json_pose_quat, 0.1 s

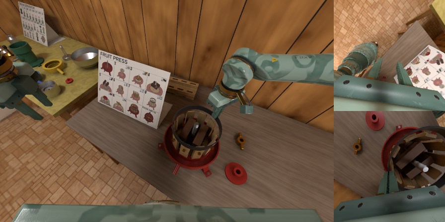R 429 -183 213, -1 3 -100, -49 87 3, 3. L 361 369 321, 1 1 -100, 100 -1 1, 40. Base. Camera 126 1 630, 60 1 -80, 1 -100 0
{"right": {"position": [0.429, -0.183, 0.213], "rotation": [0.000, 0.255, -0.967, -0.013], "gripper": 0.003}, "left": {"position": [0.361, 0.369, 0.321], "rotation": [0.000, 0.709, 0.705, 0.004], "gripper": 0.040}, "base": [0.000, 0.000, 0.000]}

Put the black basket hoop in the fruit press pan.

{"right": {"position": [0.429, -0.182, 0.205], "rotation": [0.000, 0.255, -0.967, -0.016], "gripper": 0.000}}
